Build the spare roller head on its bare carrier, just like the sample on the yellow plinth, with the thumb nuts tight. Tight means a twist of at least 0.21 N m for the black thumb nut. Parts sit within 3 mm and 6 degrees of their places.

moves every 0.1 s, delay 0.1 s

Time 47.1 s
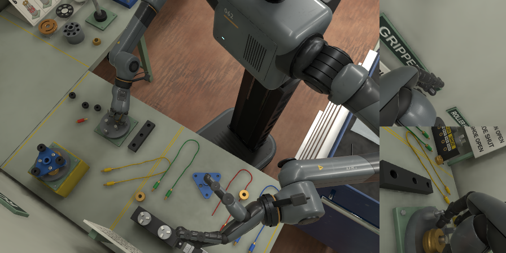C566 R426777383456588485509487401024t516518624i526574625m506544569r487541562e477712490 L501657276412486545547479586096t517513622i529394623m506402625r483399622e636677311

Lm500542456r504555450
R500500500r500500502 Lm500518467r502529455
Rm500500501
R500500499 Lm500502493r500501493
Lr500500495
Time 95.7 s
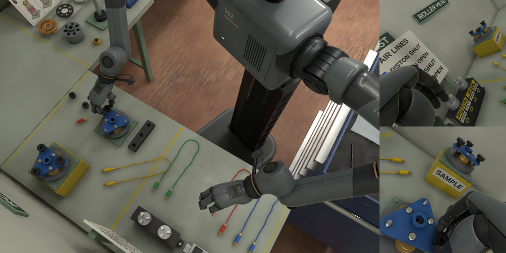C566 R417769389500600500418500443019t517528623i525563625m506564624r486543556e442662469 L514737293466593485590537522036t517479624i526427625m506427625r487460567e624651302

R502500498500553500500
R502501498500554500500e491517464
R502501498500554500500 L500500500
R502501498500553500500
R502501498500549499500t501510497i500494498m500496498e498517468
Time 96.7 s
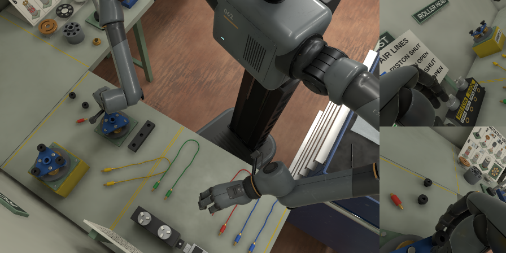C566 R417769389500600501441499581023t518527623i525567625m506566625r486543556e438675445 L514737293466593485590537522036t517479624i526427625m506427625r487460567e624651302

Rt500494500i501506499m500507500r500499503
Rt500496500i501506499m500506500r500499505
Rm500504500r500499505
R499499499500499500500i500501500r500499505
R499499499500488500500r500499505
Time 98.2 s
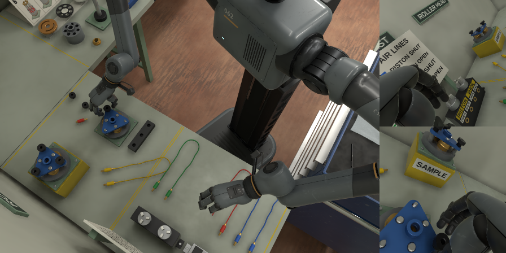C566 R417768388500600501417500444036t516521623i526573624m506573625r487540567e442661469 L514737293466593485590537522036t517479624i526427625m506427625r487460567e624651302

R500500501500448500500
R499499501499448499500
R499500501500448499500
R499499500500448499500e492513480
R500499500500447499500
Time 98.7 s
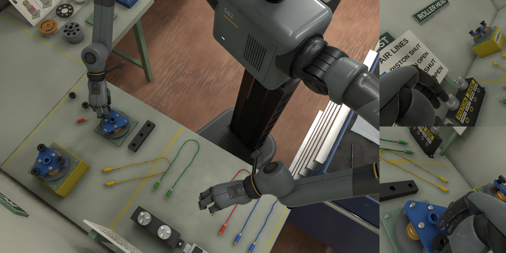C566 R417769389499600501501501400036t516521623i526573624m506573625r487540567e442661470 L514737293466593485590537522036t517479624i526427625m506427625r487460567e624651302

R500500500500447499500
R499499499500448500500
R499499499501448500500
R500500499501448500500
R500499498501448500500e498509451
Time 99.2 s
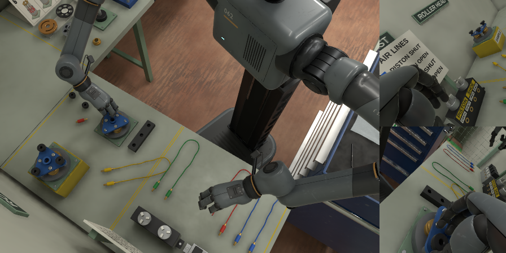C566 R417768389499600500585501447036t516521623i526573624m506573625r487540567e438669453 L514737293466593485590537522036t517479624i526427625m506427625r487460567e624651302

R500499498501448500500
R500499498501448500500
R500500499501447500500
R500499499501447500500
R500499499501449501500e504486473
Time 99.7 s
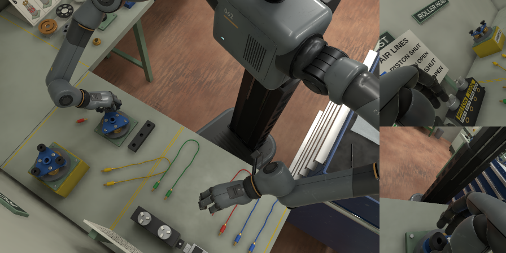C566 R417768389500600500591500542036t516521623i526573624m506573625r487540567e438671431 L514737293466593485590537522036t517479624i526427625m506427625r487460567e624651302

R500499498500456501500
R500499498500465500500
R500500499501480500500
R500500499501493500500
R500500500500499500500
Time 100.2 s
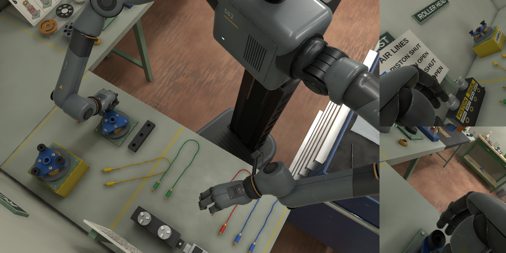C566 R417768388500600500541500591036t516521623i526573624m506573625r487540567e440665422 L514737293466593485590537522036t517479624i526427625m506427625r487460567e624651302

hold
hold
R498501501500502500500t500502500i500499500m500498500
R496502501500504500500t500507500i499493500m500492500
R497501501t500511500i499489500m500489500
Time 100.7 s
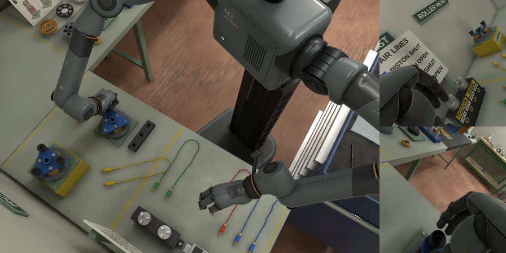C566 R416768389500600501542500591034t516522623i526572624m506571625r487540567e440666422 L514737293466593485590537522036t517479624i526427625m506427625r487460567e624651302

Ri499490500m500495500
Rt500498500i500496500m500498500
Rt501505498i500498499m500496498r500500499
Rt502513496i500495498m500493497r500500497
R500500500500502500500t502514496
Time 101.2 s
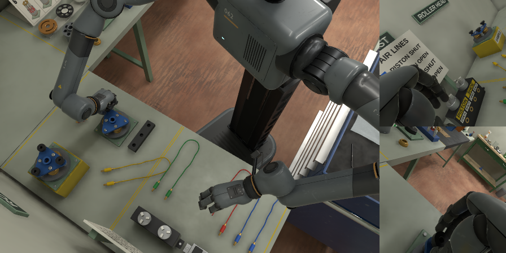C566 R416768389500600500543500590020t516527623i525565624m506564624r487540565e440666422 L514737293466593485590537522036t517479624i526427625m506427625r487460567e624651302

R500500500500513500500i500494499m500493498r500500497
R501500500500526500500r500500497
R501500500500539500500i500494498r500500497
R501500500500548500500t501513497i499493498m500493497r500500497
R502500500499551500500t501514497r500500497
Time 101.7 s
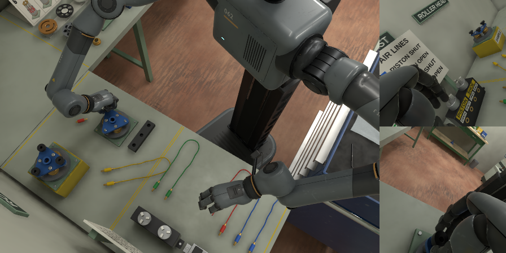C566 R416769389500600501579500561020t517528623i525565625m506564625r487540561e439670425 L514737293466593485590537522036t517479624i526427625m506427625r487460567e624651302

R502500499499552500500t501516496i499492498m500492497e495501531
R502500499499552500500t501519495m500492497r500501498
R502500499500551500500t501519494i499492497
R502500499499551500500r500501499
R502500499499552500500r500501499
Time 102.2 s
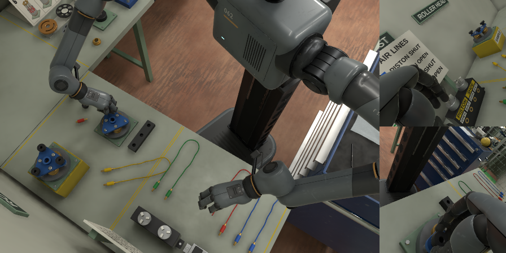C566 R416769389499600501595501468019t516528623i525564624m506563624r487541558e437671443 L514737293466593485590537522036t517479624i526427625m506427625r487460567e624651302

R502500498499552500500
R502500498499551500500
R502499498499551500500
R501500498499551500500
R501500498499551500500
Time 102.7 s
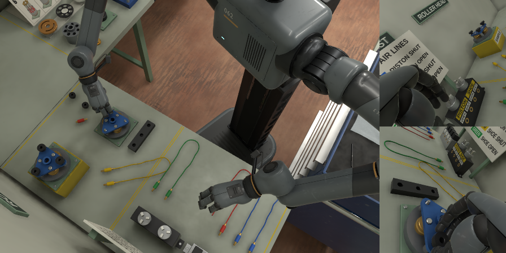C566 R417769389500600501525501403019t515527623i525563624m506563624r487542557e441665466 L514737293466593485590537522036t517479624i526427625m506427625r487460567e624651302

R502499498499551501500
R501499497500551501500t504520494r500501499
R501499497500551500500e498493495
R501499497500552501500
R501500497500552501500
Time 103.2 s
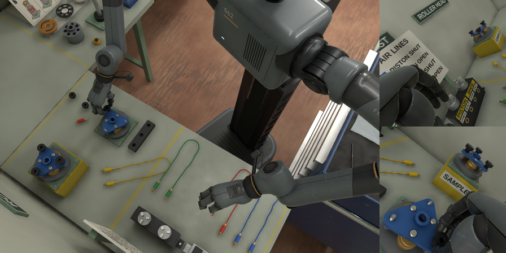C566 R416769389501600500426501433019t516528623i525563624m506563624r486543556e443660471 L514737293466593485590537522036t517479624i526427625m506427625r487460567e624651302

R501499497500551501500e491510477
R501499497501551500500
R500500497501551500500
R500499498501551501500e493516465
R500499498501551501500
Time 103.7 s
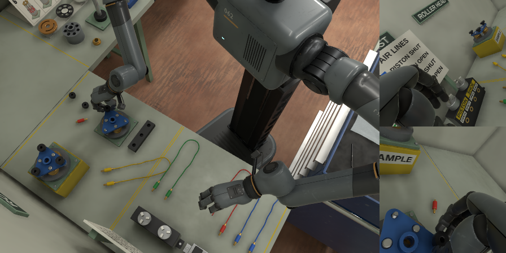C566 R416769389501600500401501515019t516528623i525564624m506564625r486543556e439666460 L514737293466593485590537522036t517479624i526427625m506427625r487460567e624651302

R500499498501550500500t503514496i500494498m500493497e497515465
R500499498501543500500t501505499i500498499m500498499
R500499497501532500500t499499500i500500499m500501500
R500499498500518500500t499498500i500501500m500501500
Rt500498500i500501500m500501500
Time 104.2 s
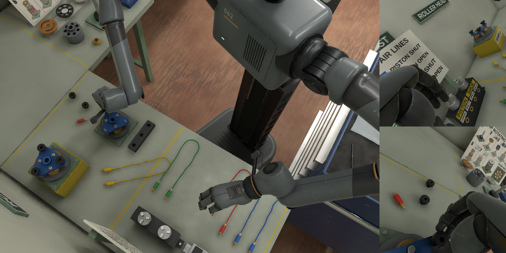C566 R416769389500600500439500580022t516527623i525566624m506566625r486543556e438673445 L514738293466593485590537522036t517479624i526427625m506427625r487460567e624651302

Rt500498500i500502501m500501500
Rt500495500i501505500m500507499r500499502
R500500498t501495500i501507500m500508499r500499505
Ri500505500m500505500r500499505
R499500499500499500500i500501500m500501500r500499505
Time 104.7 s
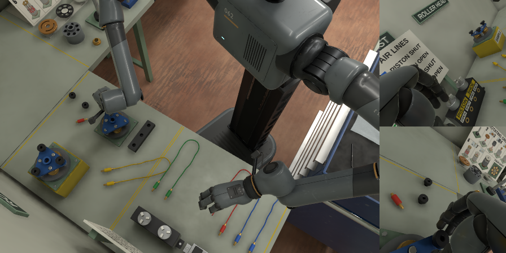C566 R416769388500600500441500581035t516522623i526573624m506573624r487542559e438674444 L514737293466593485590537522036t517479624i526427625m506427625r487460567e624651302

R499500500500488500500r500499505
R499500501500475500500m500499500r500499505e499491512
R500500501500462501500
R501499500500452501500e501484528
R502499501500448500500
